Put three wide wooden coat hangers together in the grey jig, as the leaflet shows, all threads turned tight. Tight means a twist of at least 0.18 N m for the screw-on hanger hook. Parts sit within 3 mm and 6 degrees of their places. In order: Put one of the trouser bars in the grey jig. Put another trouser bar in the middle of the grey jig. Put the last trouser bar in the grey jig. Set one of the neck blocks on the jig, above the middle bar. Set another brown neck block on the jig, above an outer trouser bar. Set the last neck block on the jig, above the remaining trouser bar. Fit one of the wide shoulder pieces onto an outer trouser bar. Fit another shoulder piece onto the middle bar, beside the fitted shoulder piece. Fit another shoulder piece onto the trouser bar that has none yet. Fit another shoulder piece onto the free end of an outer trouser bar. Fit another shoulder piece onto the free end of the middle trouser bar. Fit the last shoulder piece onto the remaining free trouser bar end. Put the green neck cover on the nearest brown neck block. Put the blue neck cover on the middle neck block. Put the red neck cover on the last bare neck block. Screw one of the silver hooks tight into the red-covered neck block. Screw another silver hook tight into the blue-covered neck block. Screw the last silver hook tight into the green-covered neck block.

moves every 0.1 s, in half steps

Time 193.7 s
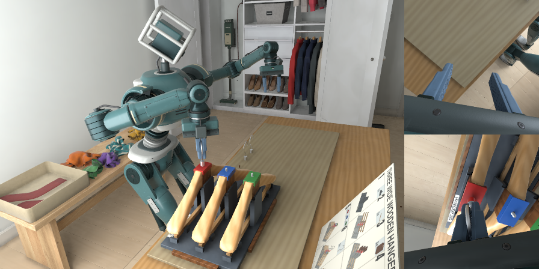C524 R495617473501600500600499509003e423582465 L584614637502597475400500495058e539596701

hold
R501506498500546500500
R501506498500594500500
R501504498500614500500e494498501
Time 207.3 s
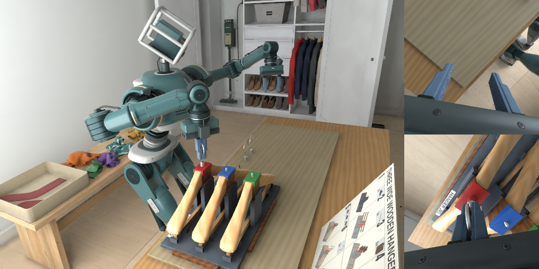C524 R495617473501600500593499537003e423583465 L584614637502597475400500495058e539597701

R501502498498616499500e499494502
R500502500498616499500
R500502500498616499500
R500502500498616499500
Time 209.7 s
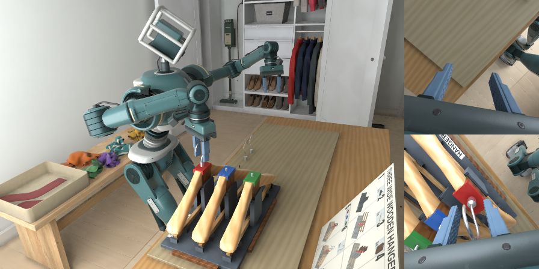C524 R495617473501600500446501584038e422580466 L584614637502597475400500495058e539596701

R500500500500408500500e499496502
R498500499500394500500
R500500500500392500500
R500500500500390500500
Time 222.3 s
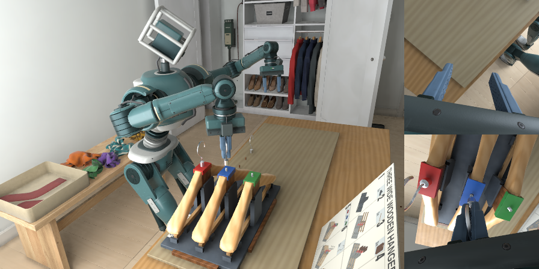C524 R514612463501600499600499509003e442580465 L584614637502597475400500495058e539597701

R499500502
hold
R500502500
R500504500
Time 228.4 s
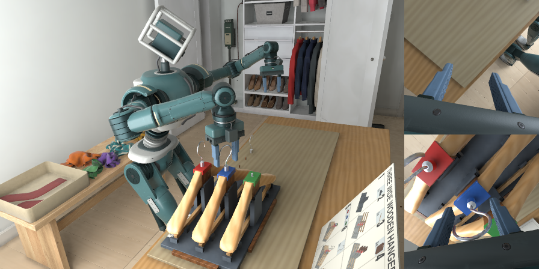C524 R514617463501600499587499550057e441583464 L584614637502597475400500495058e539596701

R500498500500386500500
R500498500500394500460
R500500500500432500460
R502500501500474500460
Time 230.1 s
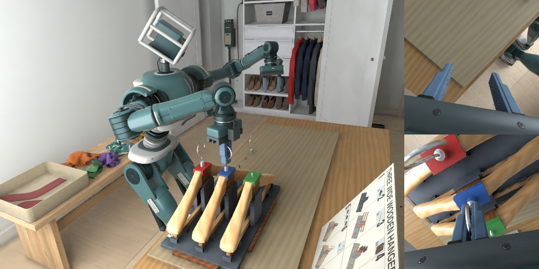C524 R514617463501600499577500564003e441582465 L584614637502597475400500495058e539597700

R500504500500616500500
R500504500500616500500e497496500
R500504500500616500500
R500504500500616500500
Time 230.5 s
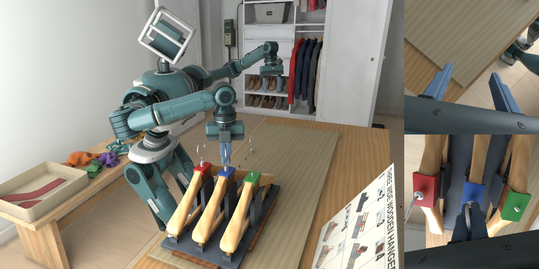C524 R514617463501600499599499483003e441582465 L584614637502597475400500495058e539597701

R500502500500616500500e499494502
R500502500500616500500
R500502500500618500500
R500502500500618500500
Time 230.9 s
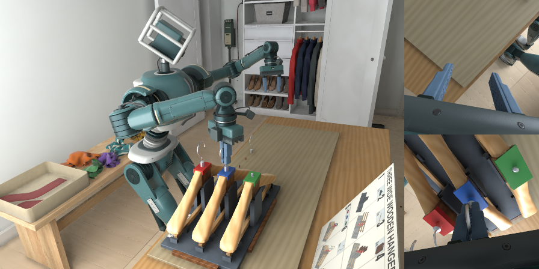C524 R514617463500600499551499414003e441581465 L584614637502597475400500495058e539597701

R500502500500616500500e499490502
R500500500500616500500
R500500500500616500500
R500502500500616500500
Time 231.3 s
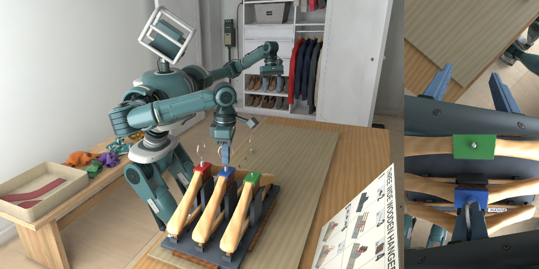C524 R514617463500600500478500402003e441579465 L584614637502597475400500495058e539597701

R500500500500616500500
R500500500500618500500
R500500500500618500500e499492502
R500500500500616500500
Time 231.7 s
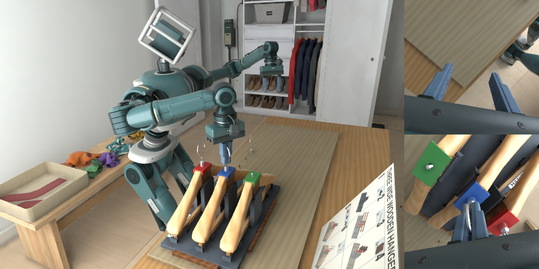C524 R514617463500600500411500454003e441579465 L584614637502597475400500495058e539597701

R500500500500616500500
R500500500500616500500
R500500500500616500500e499492502
R500500500500616500500
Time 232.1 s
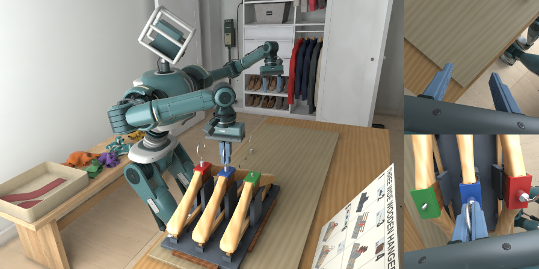C524 R514617463501600500412501547003e440578465 L584614637502597475400500495058e539597701

R500500500500616500500
R500500500500610500540
R500500500500574500540
R500500500502534501540
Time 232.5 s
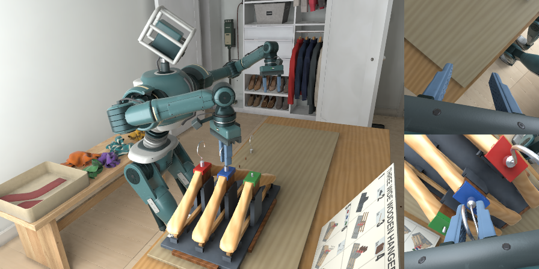C524 R514617463502600500459501591021e440577466 L584614637502597475400500495058e539597701

R500502500502502501540
R500502500500478500500
R500500500500440500500e499494502
R500500500500404500500
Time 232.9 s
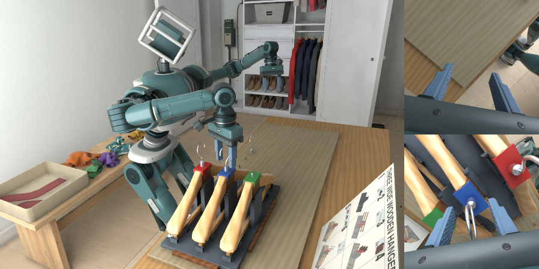C524 R514617463501600501434500575056e440577466 L584614637502597475400500495058e539597701

R500498500500388500500
R500500500500384500500
R500500500500384500500
R500500500500386500500
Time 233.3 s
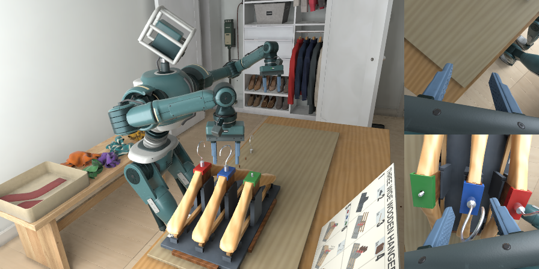C524 R514617463500600501400500499057e441578465 L584614637502597475400500495058e539597701

R500500500498386499500e500500500
R498502499500384500500
R498500499500384500500
R501500498500384500500
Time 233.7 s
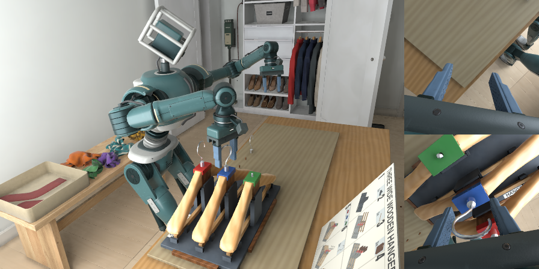C524 R514617463500600500435500424057e441579465 L584614637502597475400500495058e539597701

R500500500500384500500
R500500500500386500500e500500500
R500500500500386500500
R500500500500384500500
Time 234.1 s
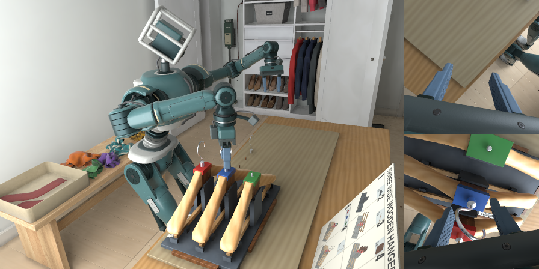C524 R514617463500600499515499401057e441580465 L584614637502597475400500495058e539597701

R500502500500384500500
R500502500500384500500e500498500
R502500501500386500500
R502500501500386500500
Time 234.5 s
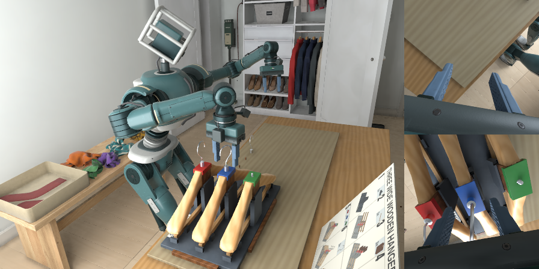C524 R514617463501600499579499438057e441581465 L584614637502597475400500495058e539597701

R500502500502384501500
R500500500500384500500
R500500500500384500500
R500500500500384500500e500500500
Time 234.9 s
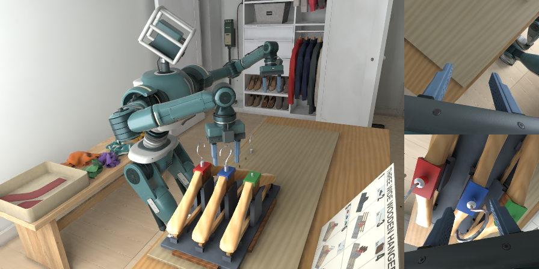C524 R514617463501600499595499530057e441582465 L584614637502597475400500495058e539597701

R500500500500386500500
R500498500500386500500
R500500500500384500500
R500500500500392500460e500500500
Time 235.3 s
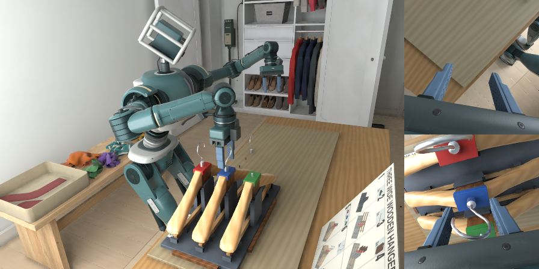C524 R514617463502600500540500592057e441583464 L584614637502597475400500495058e539597701

R500500500500432500460
R500498500500476500460
R500500500500496500460
R500500500500500500465
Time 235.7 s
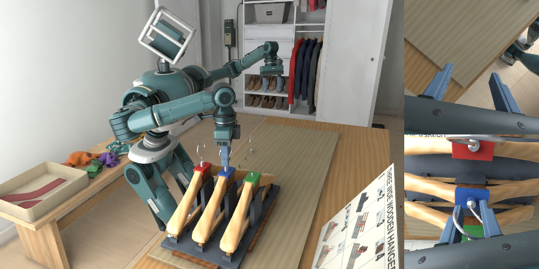C524 R514617463502600500521500598022e441583464 L584614637502597475400500495058e539597701

hold
hold
hold
hold
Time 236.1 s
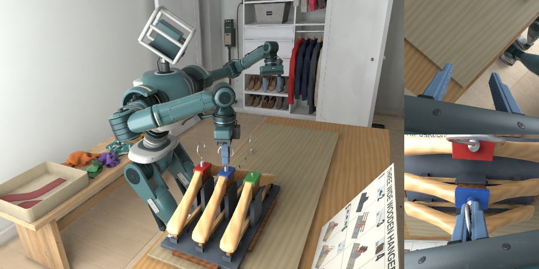C524 R514617463502600500521500598004e441583464 L584614637502597475400500495058e539597701

hold
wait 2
R500500500500548500500
R500502500500596500500
R500502500500614500500
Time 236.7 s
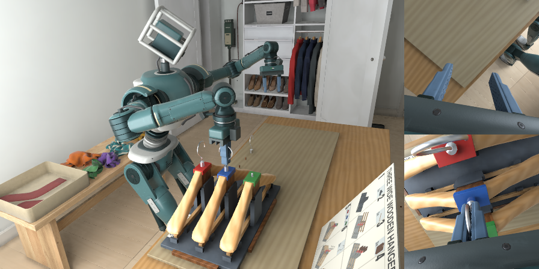C524 R514617463501600499562500579003e441583464 L584614637502597475400500495058e539597701

R500502500500616500500e499492502
R500502500500616500500
R500504500500616500500
R500502500500616500500
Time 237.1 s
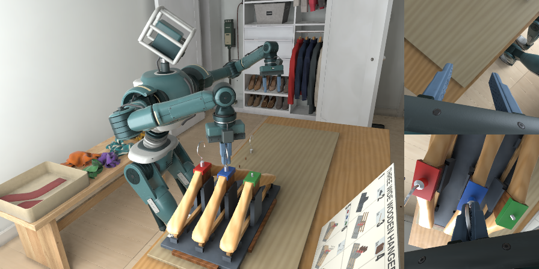C524 R514617463501600499600499504003e441582465 L584614637502597475400500495058e539597700

R500502500500616500500
R500502500500616500500e499492502
R500502500500618500500
R500500500500618500500
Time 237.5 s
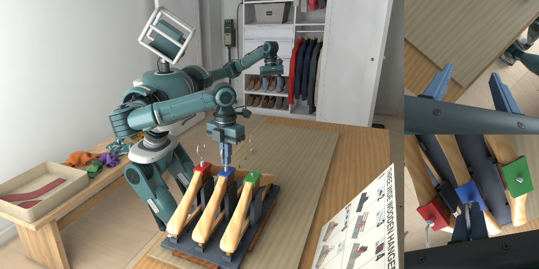C524 R514617463500600499568499426003e441581465 L584614637502597475400500495058e539597700

R500500500500616500500
R500500500500616500500
R500500500498616499500e499490502
R500500500500616500500
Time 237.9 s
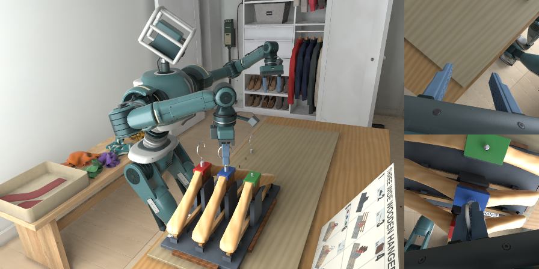C524 R514617463500600500488500401003e441580465 L584614637502597475400500495058e539597700

R500500500500616500500
R500500500500616500500
R500500500500616500500
R500500500500616500500e499492502
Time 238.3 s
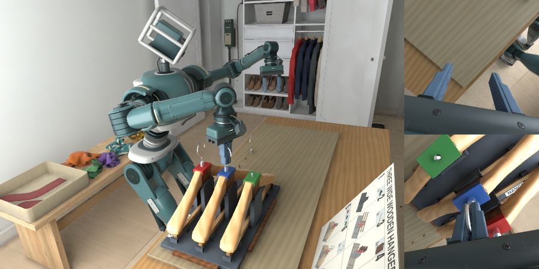C524 R514617463500600500417500444003e441580465 L584614637502597475400500495058e539597701

R500500500500618500500
R500500500500616500500
R500500500500616500500
R500500500500616500500
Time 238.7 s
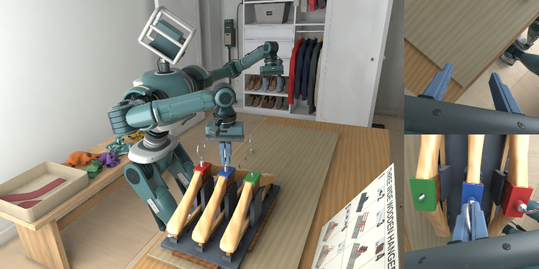C524 R514617463501600500404501527003e440579465 L584614637502597475400500495058e539597701

R500500500500616500500e499490502
R500500500500616500500
R500500500500610500540
R500500500502574501540
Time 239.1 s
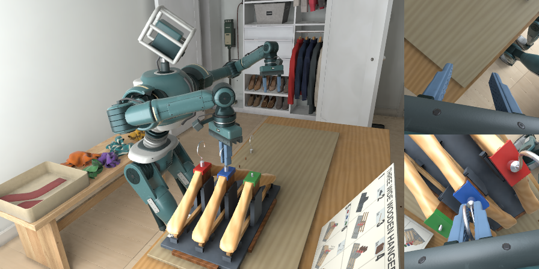C524 R514617463502600500453501589014e440577466 L584614637502597475400500495058e539596701

R500500500502534501540
R500500500500502500539
R500500500500478500500
R500500500500442500500
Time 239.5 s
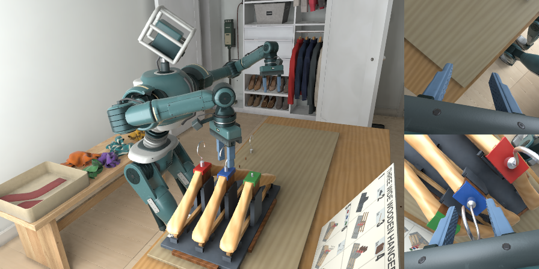C524 R514617463501600500454500589045e440578465 L584614637502597475400500495058e539596701

R500500500500410500500e502498501
R500500500500394500500
R500500500500390500500
R500500500500390500500
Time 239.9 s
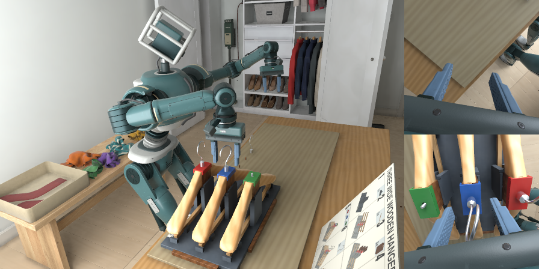C524 R514617463500600501403500525057e440578465 L584614637502597475400500495058e539597701

R498500499500390500500
R498500499500392500500e500500500
R500500500498392499500
R502500501498390499500
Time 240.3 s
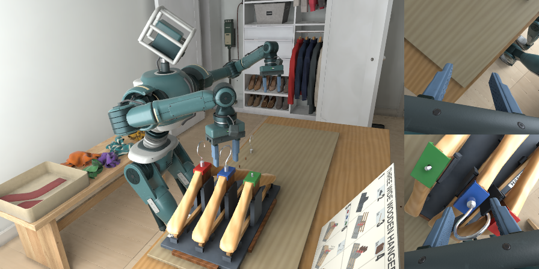C524 R514617463500600500415500447057e440579465 L584614637502597475400500495058e539597701

R500500500500390500500
R500502500502390501500
R501500498500398500460e500500500
R500500500500436500460
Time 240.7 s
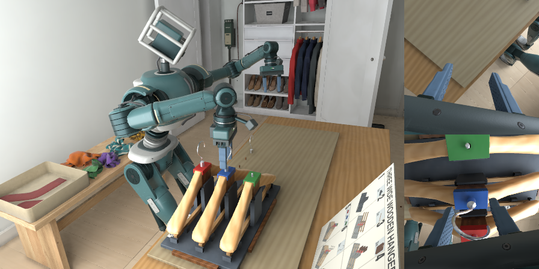C524 R514617463500600500469500405055e441580465 L584614637502597475400500495058e539597701

R500500500500478500460
R500500500500498500460
R500500500500500500463
hold
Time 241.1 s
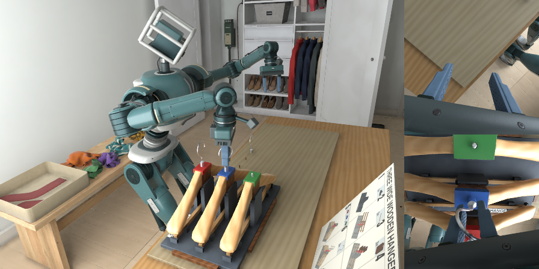C524 R514617463500600500479500402019e441580465 L584614637502597475400500495058e539597701

hold
hold
hold
hold
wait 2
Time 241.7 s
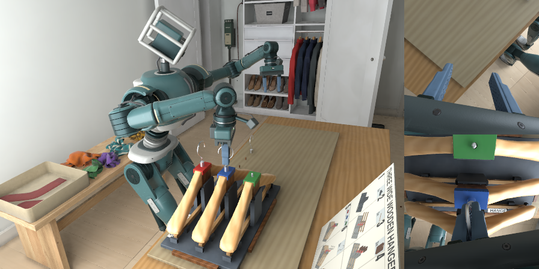C524 R514617463500600500479500402003e441580465 L584614637502597475400500495058e539597701

R500500500500544500507
R500500500500588500500
R500500500500604500500
R500500500500606500500
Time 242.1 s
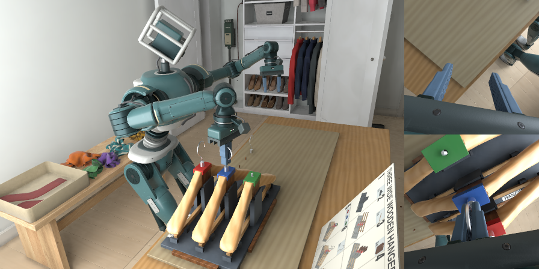C524 R514617463500600500434500425004e441580465 L584614637502597475400500495058e539597701

R500500500500606500500e499490502
R500500500500606500500
R500500500500606500500
R500500500500602500500
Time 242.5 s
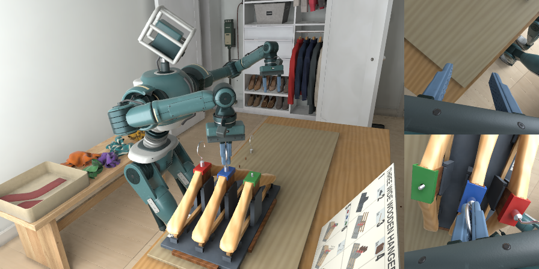C524 R514617463501600500400501504004e440579465 L584614637502597475400500495058e539596701

R500500500500592500500
R500500500500578500500
R500500500500562500500
R500500500500546500500e499494502
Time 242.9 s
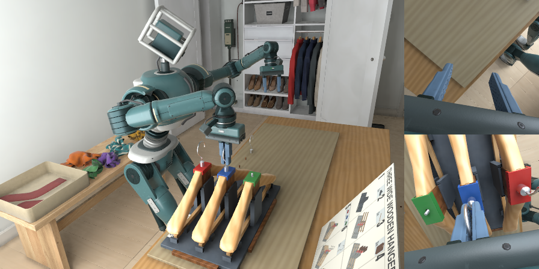C524 R514617463502600500415501553005e440579465 L584614637502597475400500495058e539596701

R500500500500526503500
R500500500500510503507
hold
hold
hold
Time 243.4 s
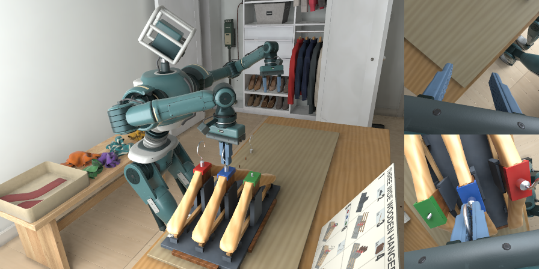C524 R514617463501600500419501559005e440578465 L584614637502597475400500495058e539597701

hold
R499500502500502500540
R499500502500502500540
R500500500500502500540
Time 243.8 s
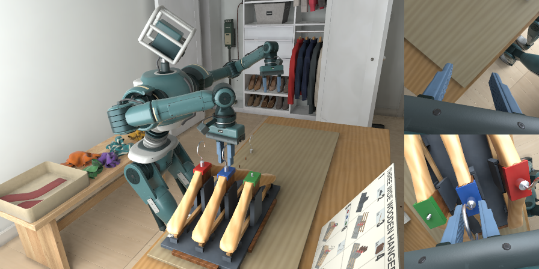C524 R514617463501600500420501559027e440578465 L584614637502597475400500495058e539597701

R501500498500500500533
hold
R500500500
hold
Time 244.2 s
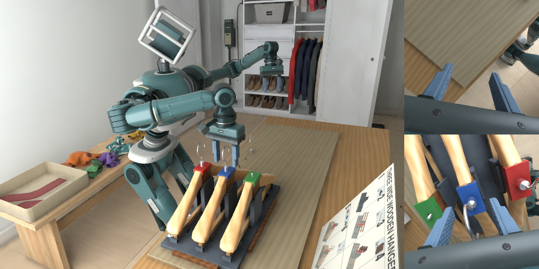C524 R514617463501600500419501559056e440578465 L584614637502597475400500495058e539597701

hold
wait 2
R500484500
R500464500
R500446500
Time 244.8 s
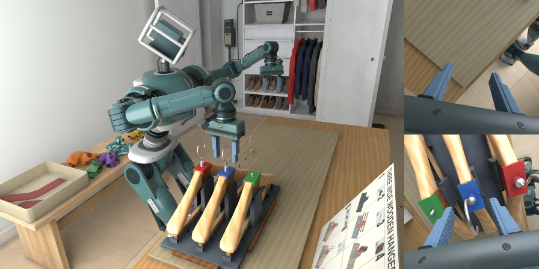C524 R514612463501600500420501559056e440577466 L584614637502597475400500495058e539597701

R501440506500498500470
R506444522499482502500
R514458542499464502500
R523490567500442500500e524484508
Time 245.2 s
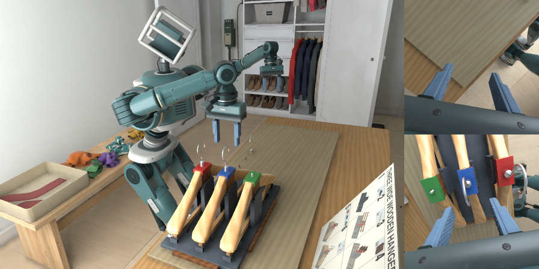C524 R516602469501600500410501543056e444572467 L584614637502597475400500495058e539597701

R529518586500426500500e525492506
R532532595500420500500
R532534598502418501500
R530534597502418501500
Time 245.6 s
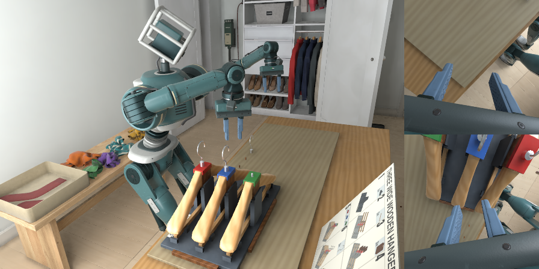C524 R522609490500600500401500484027e451571469 L584614637502597475400500495058e539597701

R530532597501418498500
R532532595501420498500
R532532595502420501500e561500522
R532534595502418501500e564498527
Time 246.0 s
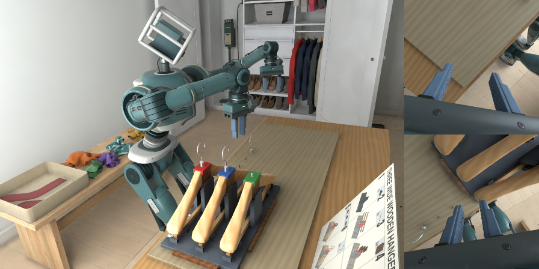C524 R529616511500600500428500430026e464572473 L584614637502597475400500495058e539597701

R530532597501418498500e566506529
R532532595501418498500e569512534
R532534595500418500500
R532534595500418500500
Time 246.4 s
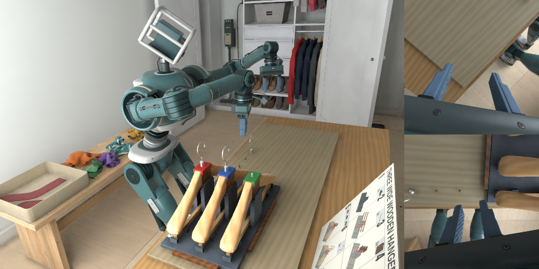C524 R536623532500600499482499402026e479574480 L584614637502597475400500495058e539597701

R532532595501418498500
R532532595501418498500
R532532595501420498500
R532532595501420498500
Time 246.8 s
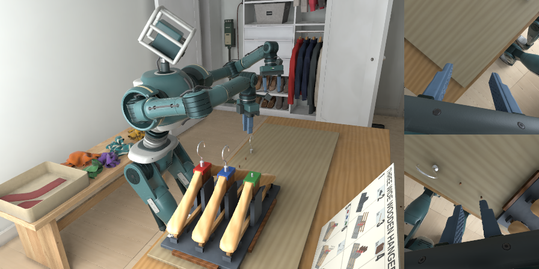C524 R543630552501600499542499409026e494578493 L584614637502597475400500495058e539597701

R532532595500418500500
R530532594500418500500
R528532587501424498500
R519532561501448498500
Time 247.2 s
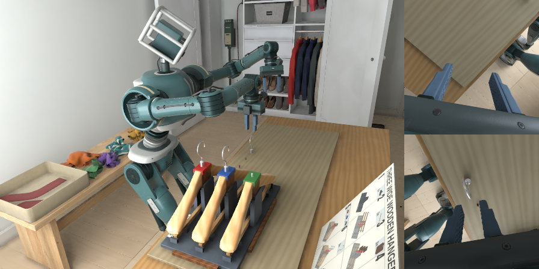C524 R549637572501600499585499447026e505583509 L584614637502597475400500495058e539597701

R512528531500474500500
R504516511500490500500
hold
hold
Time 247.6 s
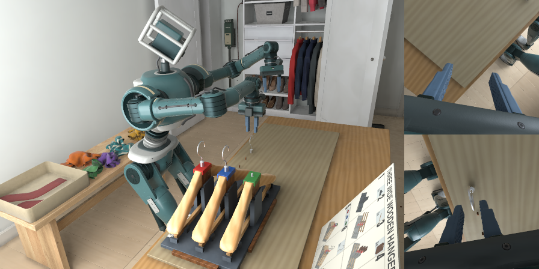C524 R550640574501600499588499453026e507586513 L584614637502597475400500495058e539597701

hold
R500514500
R500530500
R498550499
